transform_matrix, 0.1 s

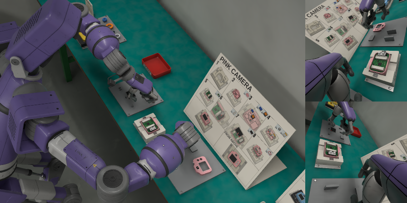R 521 -325 80, 0 1 -100, 53 85 1, 27, tips 16 18 106, 16 77 108, 6 43 74, -10 40 66. L 488 -81 70, -2 -2 -100, -79 61 0, 27, tips 16 -18 106, 16 -76 107, 6 -44 74, -10 -40 66. Base. Camera -6 -1117 1437, 30 57 -76, 89 -46 0
right matrix: -0.848 0.531 0.001 0.521 0.531 0.847 0.008 -0.325 0.003 0.007 -1.000 0.080; gripper: 0.027; thumb: 0.016 0.018 0.106; index: 0.016 0.077 0.108; middle: 0.006 0.043 0.074; ring: -0.010 0.040 0.066
left matrix: -0.607 -0.794 -0.018 0.488 -0.794 0.608 -0.018 -0.081 0.025 0.003 -1.000 0.070; gripper: 0.027; thumb: 0.016 -0.018 0.106; index: 0.016 -0.076 0.107; middle: 0.006 -0.044 0.074; ring: -0.010 -0.040 0.066
base: 0.000 0.000 0.000

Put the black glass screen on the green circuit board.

right matrix: -0.847 0.531 0.001 0.521 0.531 0.847 0.007 -0.325 0.003 0.007 -1.000 0.080; ring: -0.010 0.041 0.065
left matrix: -0.724 -0.689 -0.016 0.492 -0.689 0.724 -0.007 -0.059 0.017 0.006 -1.000 0.070
